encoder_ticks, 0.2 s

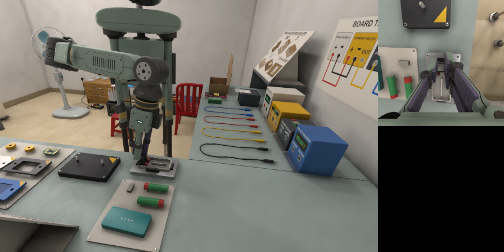R joints 54 111 -85 108 -77 96 164, 696 -20 903, 4 -20 -98, -94 32 -11, 12. Torso joints 592. Base. Camera 1161 16 1241, -86 21 -47, 21 98 5
2658,3315,1079,3280,1174,3138,3914,12,592,0,0,2048

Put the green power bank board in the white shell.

2658,3312,1074,3283,1169,3133,3918,8,592,0,0,2048
